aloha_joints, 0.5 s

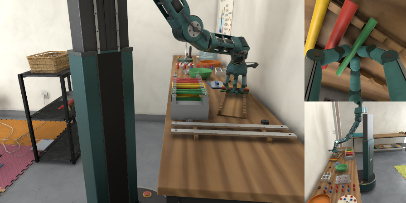R joints -69 31 50 42 -52 117, 198 521 32, -6 12 -99, 41 -90 -14, 14, tips 0 -19 152, 12 7 151, -12 7 151. Torso joints 767. Base. Camera 679 -505 355, -67 66 -33, 70 71 -1
[-1.211, 0.537, 0.877, 0.738, -0.903, 2.037, 0.09, 0.000, -0.019, 0.152, 0.012, 0.007, 0.151, -0.012, 0.007, 0.151, 0.767, 0.000, 0.000, 0.000]

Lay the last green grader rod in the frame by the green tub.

[-1.209, 0.504, 1.008, 0.693, -0.978, 2.114, 0.00, 0.000, -0.008, 0.147, 0.001, 0.001, 0.145, -0.002, 0.001, 0.145, 0.767, 0.000, 0.000, 0.000]
